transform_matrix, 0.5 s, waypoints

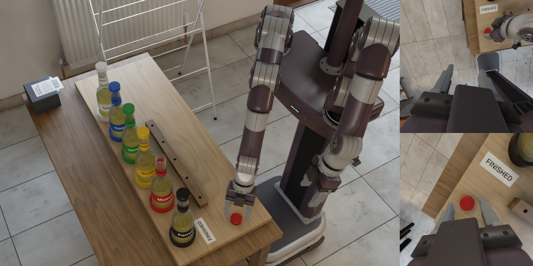R 420 187 71, 18 18 -97, 70 -71 0, 60. L 305 347 336, 19 -8 -98, -35 -94 1, 60. Base. Camera 986 795 1478, -35 -53 -77, -86 51 4
right matrix: 0.688 0.702 0.183 0.420 0.677 -0.712 0.185 0.187 0.260 -0.003 -0.966 0.071; gripper: 0.060
left matrix: 0.917 -0.350 0.189 0.305 -0.341 -0.937 -0.078 0.347 0.204 0.007 -0.979 0.336; gripper: 0.060
base: 0.000 0.000 0.000

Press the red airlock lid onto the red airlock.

right matrix: 0.682 0.708 0.181 0.421 0.683 -0.706 0.185 0.188 0.259 -0.003 -0.966 0.041
left matrix: 0.918 -0.350 0.188 0.305 -0.341 -0.937 -0.078 0.347 0.203 0.007 -0.979 0.336
